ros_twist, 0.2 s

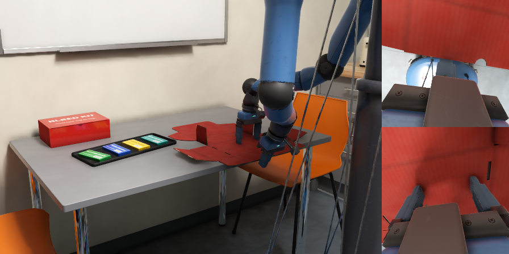R 490 -46 745, 5 0 -100, 0 -100 0, 90. L 290 56 721, 43 0 -90, 0 -100 0, 0. Base. Camera -744 1088 1265, 80 -54 -27, -56 -83 0

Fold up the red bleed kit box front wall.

right_twist: {linear: {x: 0.000, y: -0.001, z: -0.003}, angular: {x: 0.00, y: 0.00, z: 0.00}}
right_gripper: {position: 0.090}
left_twist: {linear: {x: 0.006, y: 0.000, z: 0.075}, angular: {x: 0.00, y: 0.00, z: 0.00}}
left_gripper: {position: 0.000}
cmd_vel: {linear: {x: 0.000, y: 0.000}, angular: {z: 0.00}}
